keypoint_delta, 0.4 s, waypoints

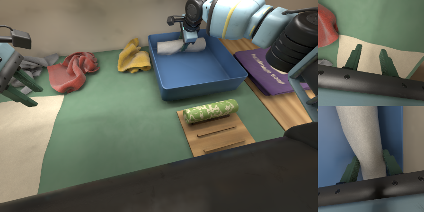R 118 347 596, -9 89 45, -17 -45 87, 51. L -341 257 195, -1 100 0, 20 1 -98, 40. Base. Head -12 58. Camera 392, 0 85 53, 100 0 0

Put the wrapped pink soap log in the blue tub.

R500500500502504491498495509 L500500500 E500500
